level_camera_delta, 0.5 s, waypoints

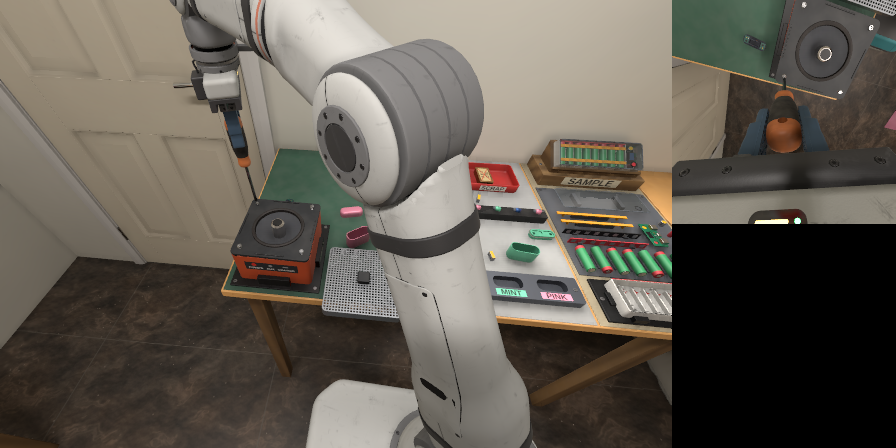R -182 306 498, 0 100 0, 24 0 -97, 31. Base. Head 8 48. Camera 579, 0 74 67, 100 0 0

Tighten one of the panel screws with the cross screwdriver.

R502500498501367500491 B500500500
